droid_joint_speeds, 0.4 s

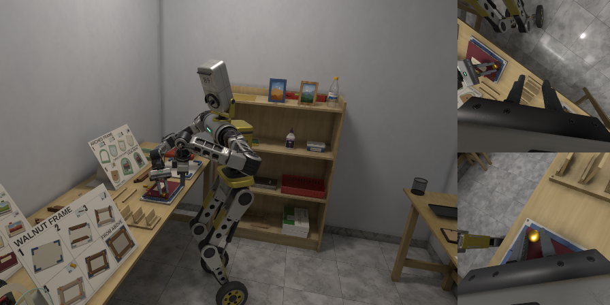R joints 54 15 -71 94 -105 65 -32, 381 110 54, -10 61 -79, 99 16 0, 24. L joints 77 86 -60 110 110 -103 17, 338 368 237, -5 -26 -97, 19 95 -26, 36. Torso joints 399. Base. Camera 611 1634 846, -34 -88 -34, -94 34 6

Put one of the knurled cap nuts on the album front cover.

[0.00, 0.00, 0.00, 0.00, 0.00, 0.00, 0.00, 0.69, 0.00, 0.00, 0.00, 0.00, 0.00, 0.00, 0.00, 0.67, 0.000, 0.000, 0.000, 0.000]
